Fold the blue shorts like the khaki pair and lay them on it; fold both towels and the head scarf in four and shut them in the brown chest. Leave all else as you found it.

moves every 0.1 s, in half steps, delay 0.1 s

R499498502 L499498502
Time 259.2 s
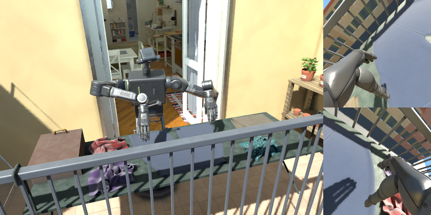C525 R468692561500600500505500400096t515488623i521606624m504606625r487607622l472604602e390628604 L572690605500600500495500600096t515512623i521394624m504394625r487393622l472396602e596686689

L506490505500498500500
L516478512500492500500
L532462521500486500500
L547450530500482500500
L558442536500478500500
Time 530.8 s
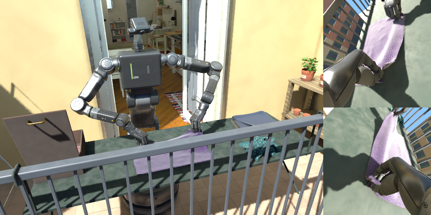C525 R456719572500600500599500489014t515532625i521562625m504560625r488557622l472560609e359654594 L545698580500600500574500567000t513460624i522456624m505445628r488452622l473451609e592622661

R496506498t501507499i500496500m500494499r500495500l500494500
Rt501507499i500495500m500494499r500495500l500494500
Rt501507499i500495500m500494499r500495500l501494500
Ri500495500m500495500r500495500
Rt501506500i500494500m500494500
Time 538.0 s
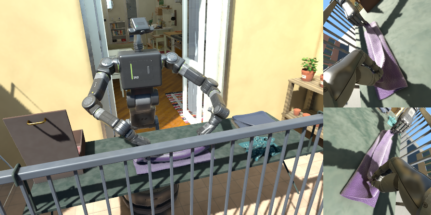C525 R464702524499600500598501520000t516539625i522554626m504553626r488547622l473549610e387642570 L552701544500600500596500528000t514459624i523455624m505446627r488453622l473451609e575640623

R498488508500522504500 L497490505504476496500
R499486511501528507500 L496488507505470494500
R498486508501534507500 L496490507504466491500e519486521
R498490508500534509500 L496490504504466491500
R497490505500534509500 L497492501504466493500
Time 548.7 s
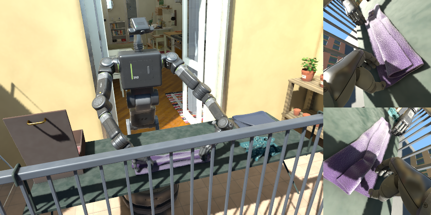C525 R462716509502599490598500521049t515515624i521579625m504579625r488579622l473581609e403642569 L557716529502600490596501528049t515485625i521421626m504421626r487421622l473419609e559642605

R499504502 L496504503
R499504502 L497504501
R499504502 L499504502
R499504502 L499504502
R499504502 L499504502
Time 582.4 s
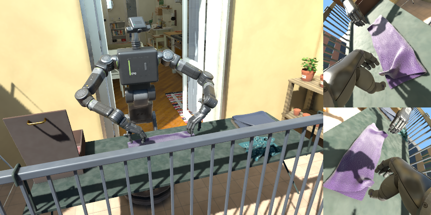C525 R451702559500600500598500518051t515514624i521580626m504580626r487580622l472582609e368640598 L544702582500600500595500531051t515486624i521420626m504420625r488420622l472418609e576639661

R475498496 L517498506
R470498494500498500500 L521500508500502500500
R465500494 L524502510
R466504492500498500500 L525502508501502498500
R468506493500498500500 L525504508501504498500
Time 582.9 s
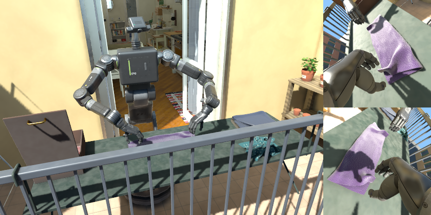C525 R445702557500600500598500519051t515514624i521580626m504580626r487580622l472582609e364640599 L549702583500600500595500530051t515486624i521420626m504420625r488420622l472418609e576638662

R470508494500496500500 L523508507
R478516496 L517516506500504500500
R487524498500498500500 L509522504
R495530502500498500500 L503526504
R496530503 L499526502500502500500
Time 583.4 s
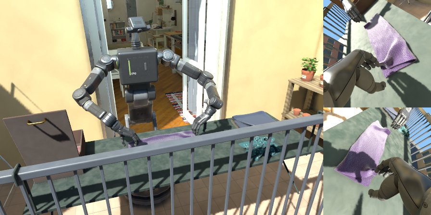C525 R440706556500600500598500521051t515514624i521580626m504580626r487580622l472582609e364642601 L554706584500600500596500527051t515486624i521420626m504420625r488420622l472418609e575640662

R499530502500498500500 L497526501
R504526502 L494524499
R513520504 L485520499
R521512508 L475516496
R527508509 L470512494
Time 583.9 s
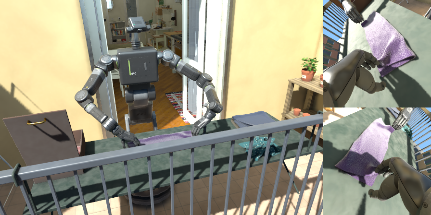C525 R441713556500600500598500522051t515514624i521580626m504580626r487580622l472582609e368645601 L552713584500600500596500527051t515486624i521420626m504420625r488420622l472418609e573643660

R527508509 L470510494
R523506507 L473508496
R515504505 L481504497
L489500499
R502500501
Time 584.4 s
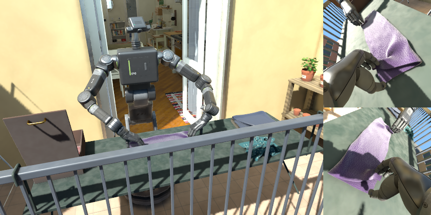C525 R447715558500600500598500522051t515514624i521580626m504580626r487580622l472582609e371646600 L547715583500600500596500527051t515486624i521420626m504420625r488420622l472418609e571645659

L497498501
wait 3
L499498502
R497500501 L499500502
L499502502
L497502501
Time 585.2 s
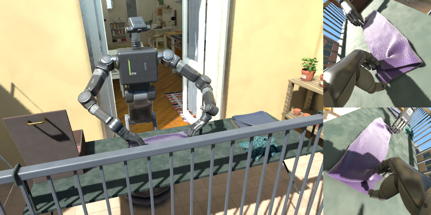C525 R447715558500600500598500522051t515514624i521580626m504580626r487580622l472582609e371646600 L546716583500600500596500527051t515486624i521420626m504420625r488420622l472418609e571645659

R499500502
L497500501
hold
hold
L499498502
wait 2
R493500501 L504500504i501500500
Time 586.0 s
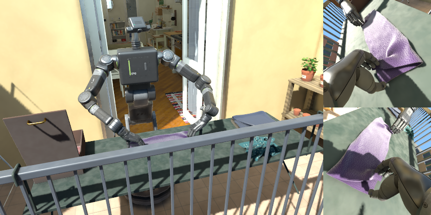C525 R447716558500600500598500522051t515514624i521580626m504580626r487580622l472582609e371646600 L546716582500600500596500527051t515486624i521420626m504420625r488420622l472418609e571645659

R487502500 L510502507
R482504500 L513504506
R482504500 L513504506
R482506500 L513502506
R484506501 L514502507
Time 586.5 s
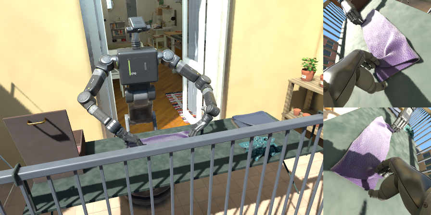C525 R444717557500600500598500522052t515514624i521580626m504580626r487580622l472582609e370647601 L549717584500600500596500527051t515486624i522420626m504420625r488420622l472418609e571645659

R484502501 L513502506i499501499
R485500499 L513502506
R483500498 L513502506
R482502500 L514502507
R482500500 L514502507
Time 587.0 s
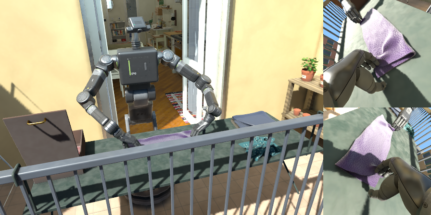C525 R440718557500600500598500522052t515514624i521580626m504580626r487580622l472582609e368647602 L553718585500600500596500527051t515486624i521420625m504420625r488420622l472418609e571645660

R483500498 L513500506i500501501
R483500498m500499499 L513500506
R483500498 L514500507
R485498499i499499499 L516500508i500504500
R485498499 L515500510
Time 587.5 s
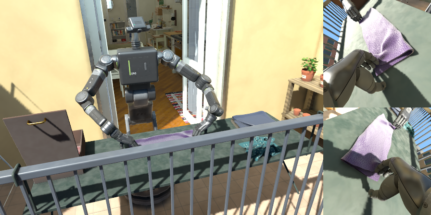C525 R437718556500600500598500522051t515514624i521580626m504579625r487580622l472582609e366646603 L556719586500600500596500527052t515486624i521418626m504420625r488420622l472418609e572645661

R484500501 L513500509i500504500
R482500500 L512500508
R484500501i501500501 L513500506i501503500
R485500499 L513502506
hold
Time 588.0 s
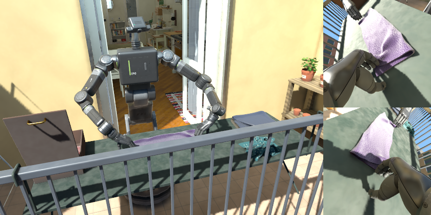C525 R433718556500600500598500522051t515514624i521580626m504579625r487580622l472582609e364646604 L560719588500600500596500527051t515486624i521420626m504421625r488420622l472418609e572644661

L503500504i500503500
R499498502
hold
hold
R499492502
R501486503
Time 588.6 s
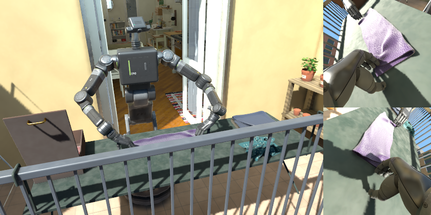C525 R432718556500600500598500522051t515514624i521579626m504579625r487580622l472582609e364646604 L561719588500600500596500527050t515486624i521421626m504421625r488420622l472418609e573644661

R504478502 Li499502500m501499501
R508474502498498499500
R514474503
R521480504
R527490504 Li500502499
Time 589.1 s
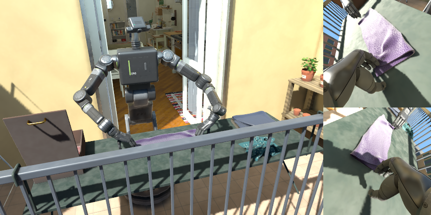C525 R435713556500600499597500523051t515514624i521579626m504579625r487580622l472582609e363645603 L561719588500600500596500527051t515486624i521421626m504420626r488420622l472418609e573644661

R529496505 Lm500500499
R529498505 Li500501499
R529498505 Li500501500m499500499
R530500508
R528502507
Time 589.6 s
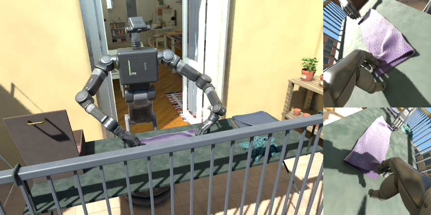C525 R443713557500600500597500523051t515514624i521579626m504579625r487580622l472582609e367646602 L561719588500600500596500527050t515486624i521421625m504421625r488420622l472418609e572644661

R525508508 Li500500501m500500501
R521514506
R514516507
R511512505
hold
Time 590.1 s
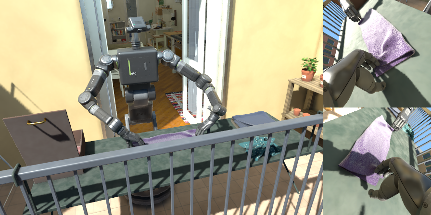C525 R448716559500600500597500523051t515514624i521579626m504579625r487580622l472582609e371648601 L561719588500600500596500527050t515486624i521421626m504421626r488420622l472418609e573644661

Li500499500
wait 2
R500498500
R500500500
Li501499500
R499502502 Li501498500
L497502501
